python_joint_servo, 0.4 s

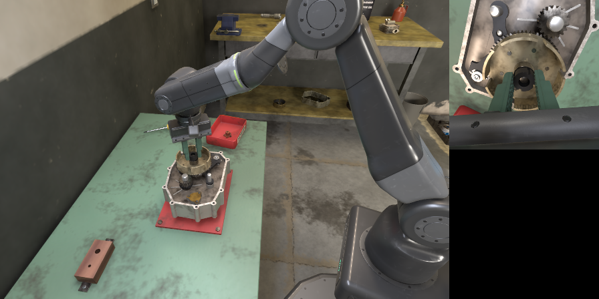R joints -3 46 71 0 63 48, 637 -33 151, 0 0 -100, 70 71 0, 26. Torso joints 448. Camera 278 477 676, 34 -69 -64, -90 -43 -1
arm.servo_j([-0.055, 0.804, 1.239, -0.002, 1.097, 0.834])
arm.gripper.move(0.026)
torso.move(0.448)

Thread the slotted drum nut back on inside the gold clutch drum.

arm.servo_j([-0.055, 0.809, 1.238, -0.002, 1.096, 1.681])
arm.gripper.move(0.000)
